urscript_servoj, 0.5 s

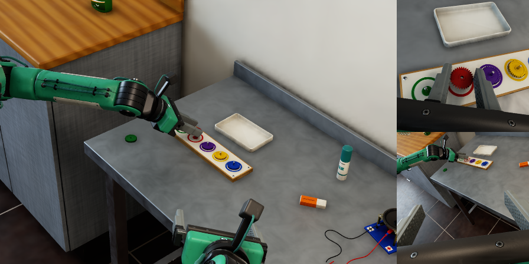R joints 57 20 -23 96 -77 89 -24, 591 -51 334, -12 92 -37, 98 5 -20, 110. L joints -27 58 21 119 24 -55 -133, 510 583 45, 74 31 -60, 38 -92 -1, 31. Torso joints 579. Camera 598 -798 1093, -4 79 -61, 100 8 3
servoj([0.9907, 0.3578, -0.3970, 1.6678, -1.3448, 1.5512, -0.4110]) # right
rq_move(0) # right
servoj([-0.4747, 1.0076, 0.3669, 2.0819, 0.4198, -0.9519, -2.3231]) # left
rq_move(183) # left
set_torso([0.579])

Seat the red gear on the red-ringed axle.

servoj([-0.4750, 0.9972, 0.3537, 2.0731, 0.4039, -0.9340, -2.3208]) # left
rq_move(204) # left
